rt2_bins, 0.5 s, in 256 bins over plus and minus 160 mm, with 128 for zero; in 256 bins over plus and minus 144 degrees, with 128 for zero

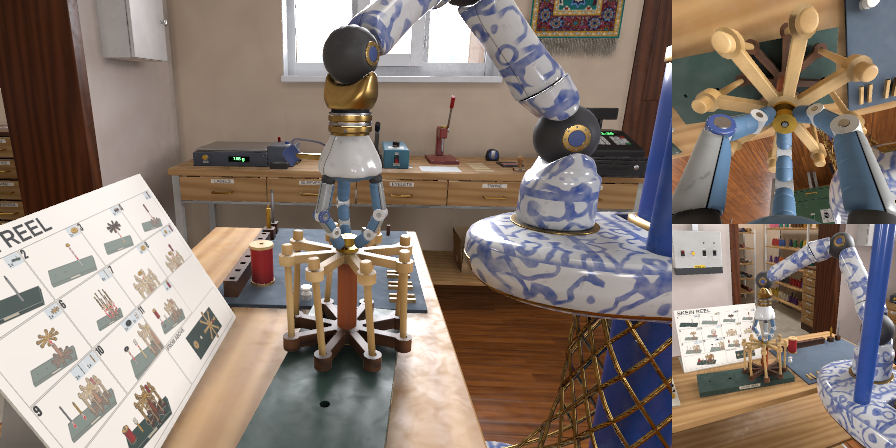R 448 253 195, 0 0 -100, -72 -69 0, 20, tips 0 -18 146, 17 9 146, -14 8 146. Base. Camera 419 904 405, 7 -96 -28, -100 -7 0

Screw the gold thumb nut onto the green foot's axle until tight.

0 128 128 128 128 128 111 247 128 132 125 123 125 124 133 126 124 128 128 128
